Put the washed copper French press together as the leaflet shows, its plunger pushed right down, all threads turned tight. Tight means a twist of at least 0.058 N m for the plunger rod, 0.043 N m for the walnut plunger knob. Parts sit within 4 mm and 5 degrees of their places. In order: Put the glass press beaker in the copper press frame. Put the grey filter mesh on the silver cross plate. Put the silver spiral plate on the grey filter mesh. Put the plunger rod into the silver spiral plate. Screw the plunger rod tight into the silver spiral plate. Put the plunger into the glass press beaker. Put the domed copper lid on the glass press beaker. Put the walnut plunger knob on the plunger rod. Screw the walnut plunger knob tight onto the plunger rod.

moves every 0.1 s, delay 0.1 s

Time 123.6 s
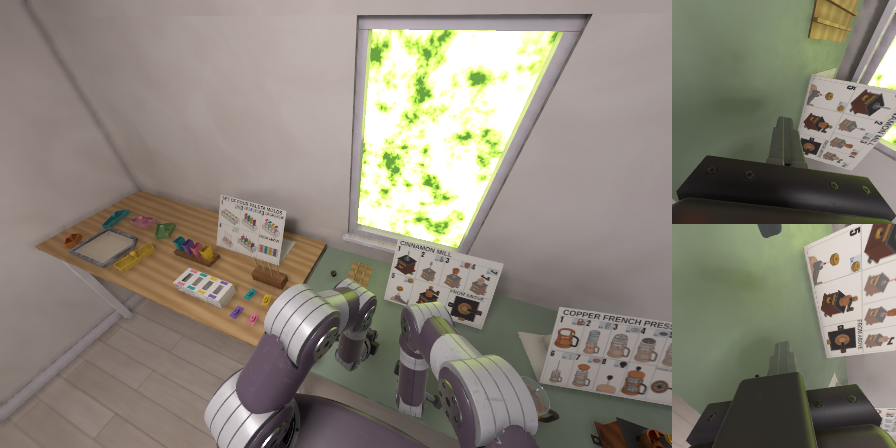C540 R573725332529568567538427557000e553618307 L543722352546567558530427561000e514615316

R515499490502506500500
R507499495
hold
R500499499
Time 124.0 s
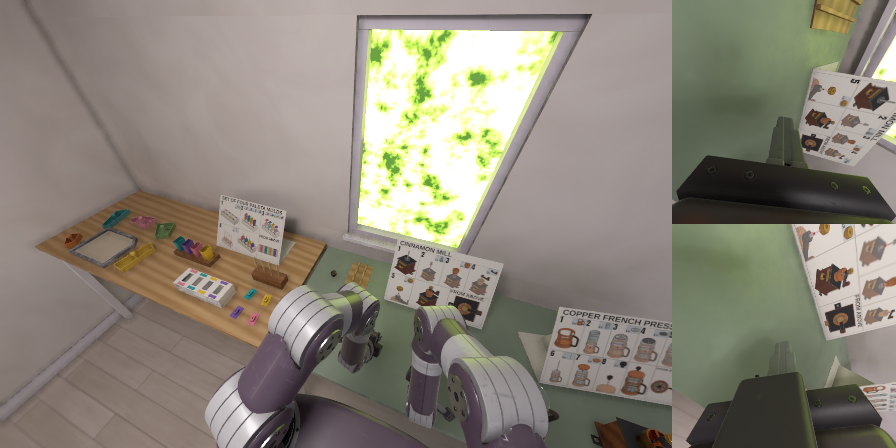C540 R581724328534567566544426552000e559619307 L545723351547567558531426560000e516616316

hold
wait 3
R499499500 L499500500
hold
hold
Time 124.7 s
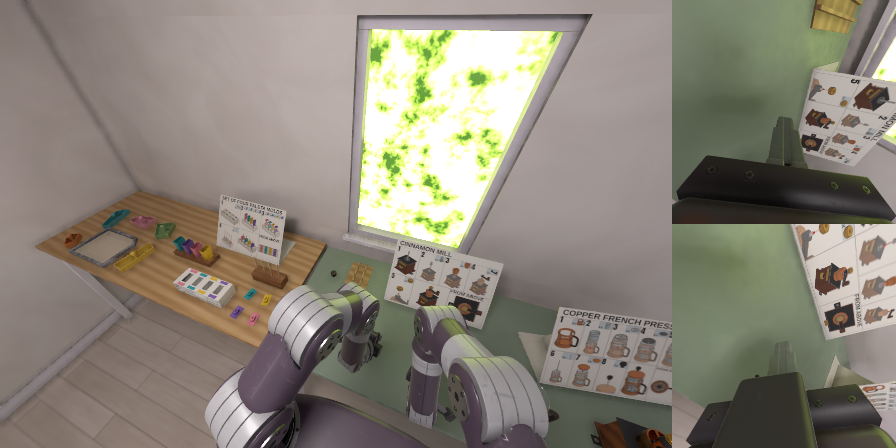C540 R581724328535567566544426552000e559619307 L545724351547567557531426560000e515616316

hold
B499502504
B497507514
B494513529
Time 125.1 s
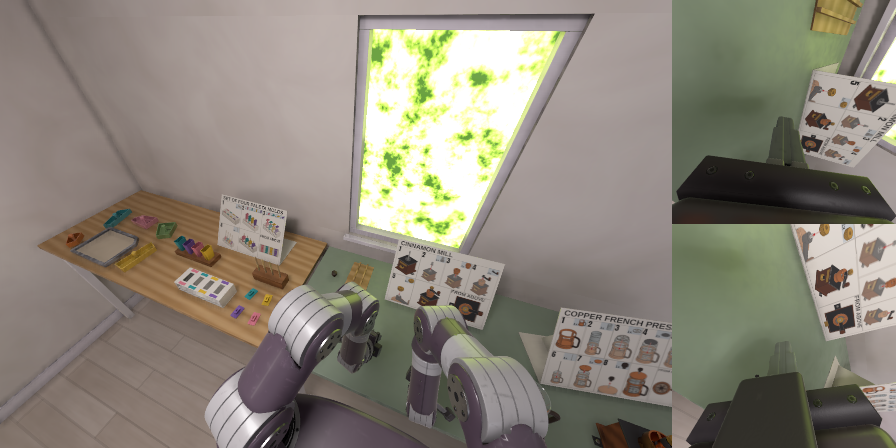C540 R580724328534567566544426552000e558619307 L544724351547567558531426560000e514616316

B490520544
B487527557
B485531565
B483533571
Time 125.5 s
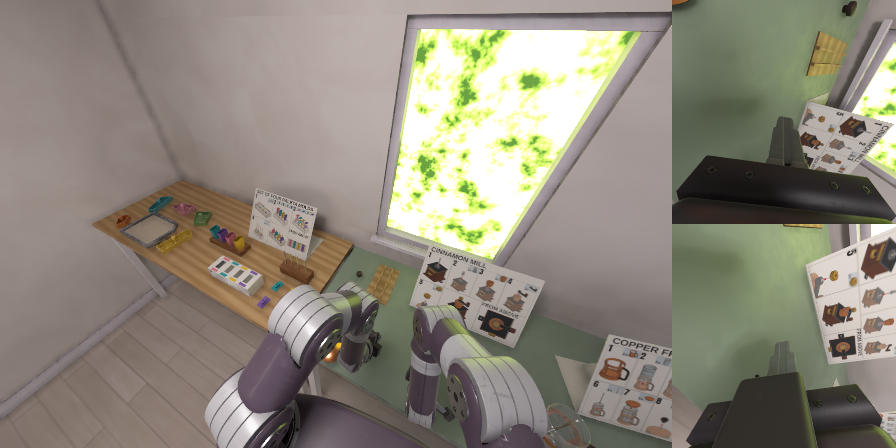C540 R580724328534567566544426552000e561619305 L544724351547567558531426560000e518616316

B482534574
R501500498501501500500 B482533572
B484530567
B486527558
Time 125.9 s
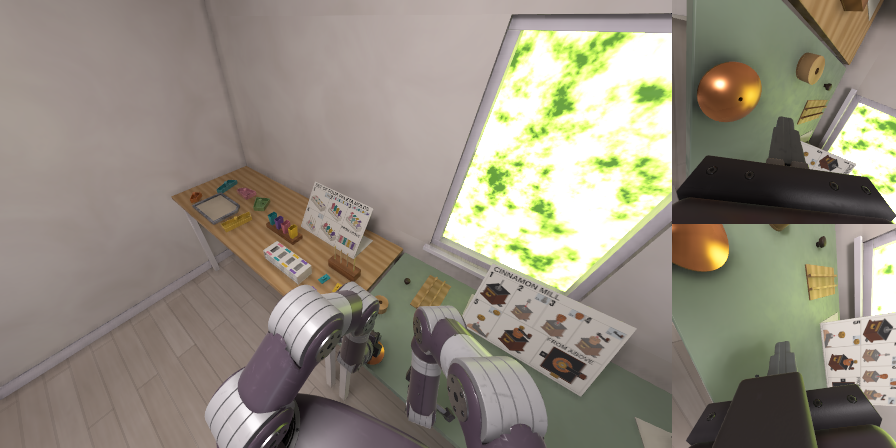C540 R581724327535566566544426551000e559620306 L545724351548567557531426560000e516616315

R501499499 B490522546
L502499499 B493515532
B497507516
hold
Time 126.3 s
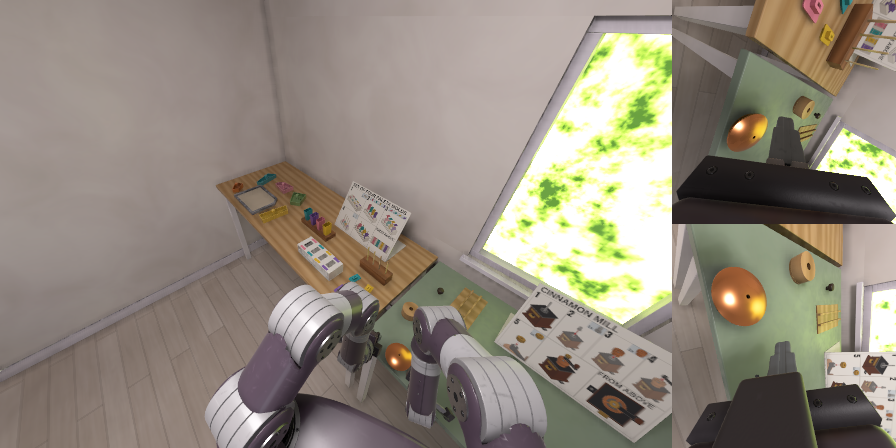C540 R582724328536566566544426551000e562620306 L546723351548567557530426560000e518616316

hold
hold
hold
hold
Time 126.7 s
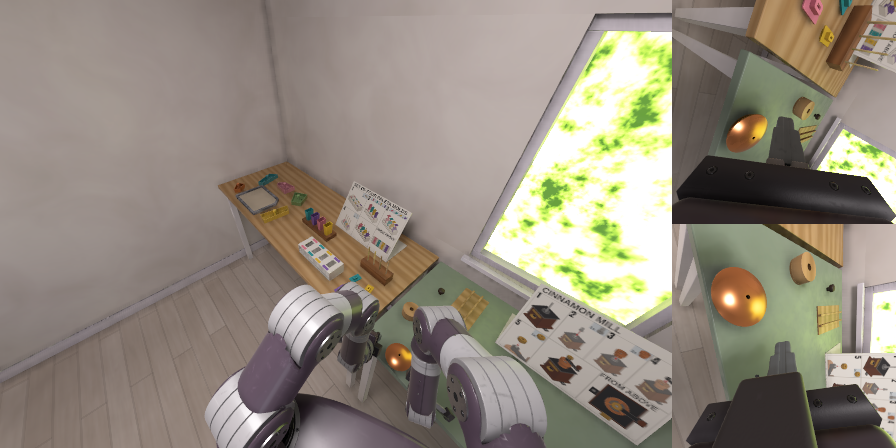C540 R580725328535566566544426551000e558620307 L544724351547567557531426560000e514616316

R500500501500500500540 L500501501500500500540
R503503504500500500540 L505504503500500500540
R507507509500500500540 L510507506500500500540
R510510512500500500540 L514510509500500500540
